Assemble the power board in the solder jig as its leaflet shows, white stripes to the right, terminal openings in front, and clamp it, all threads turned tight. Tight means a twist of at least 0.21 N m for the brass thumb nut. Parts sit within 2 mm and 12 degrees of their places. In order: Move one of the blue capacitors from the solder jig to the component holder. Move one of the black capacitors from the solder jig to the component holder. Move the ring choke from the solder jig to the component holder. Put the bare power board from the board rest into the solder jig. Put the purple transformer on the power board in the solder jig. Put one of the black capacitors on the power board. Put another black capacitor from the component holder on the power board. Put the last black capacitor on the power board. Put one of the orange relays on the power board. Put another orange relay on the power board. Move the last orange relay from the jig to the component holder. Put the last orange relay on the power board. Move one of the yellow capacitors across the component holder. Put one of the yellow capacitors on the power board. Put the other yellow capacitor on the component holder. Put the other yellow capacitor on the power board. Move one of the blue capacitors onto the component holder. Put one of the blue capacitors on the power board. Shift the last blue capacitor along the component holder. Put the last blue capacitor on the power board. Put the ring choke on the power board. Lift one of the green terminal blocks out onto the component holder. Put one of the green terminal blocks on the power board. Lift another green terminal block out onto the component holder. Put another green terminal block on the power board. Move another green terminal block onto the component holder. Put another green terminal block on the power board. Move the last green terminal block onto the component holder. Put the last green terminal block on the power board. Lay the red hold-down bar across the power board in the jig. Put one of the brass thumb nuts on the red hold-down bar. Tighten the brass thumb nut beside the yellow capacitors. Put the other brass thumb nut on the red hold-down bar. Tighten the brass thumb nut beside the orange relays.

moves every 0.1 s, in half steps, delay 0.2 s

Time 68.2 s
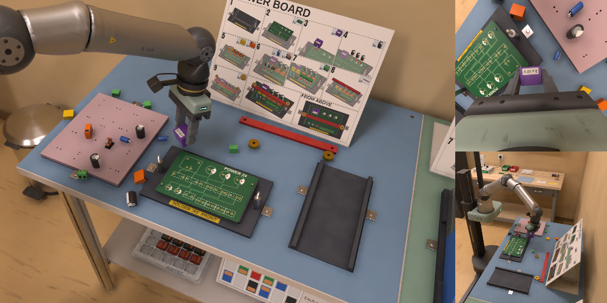C549 R483678412487597477434509575042e421589377

R510510469493452518500
R505510484495470512500
R502510494498486504500
R500506498
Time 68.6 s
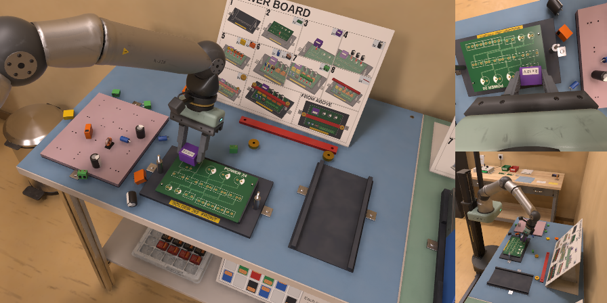C549 R486680402486593466409501540042e425592376

R500502500500500500500
hold
R500498500
hold
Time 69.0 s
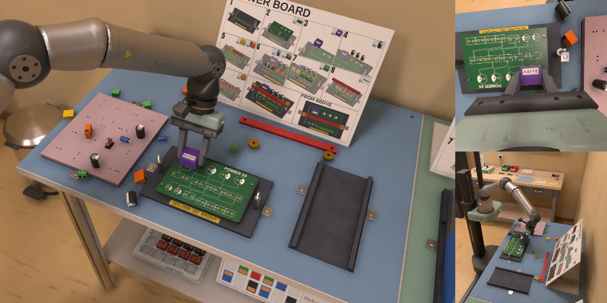C549 R487681401486593465407500537042e425592376

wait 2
R500500500
R498502500
hold
R500502502
R500504502
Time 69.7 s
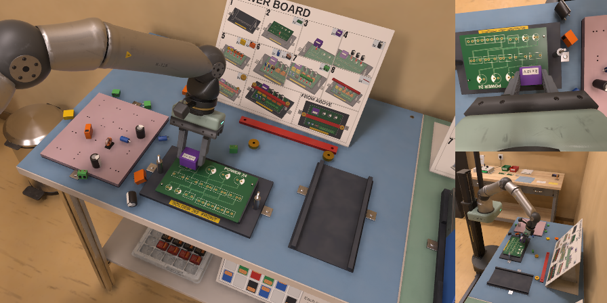C549 R486682401486593465407500537042e425592376

R500504500
hold
hold
R500500500
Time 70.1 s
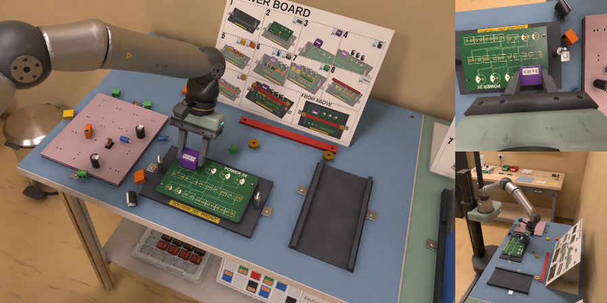C549 R486682402486593465407500537042e425592376

hold
R500500500
R500502500
R500504500
R500504500
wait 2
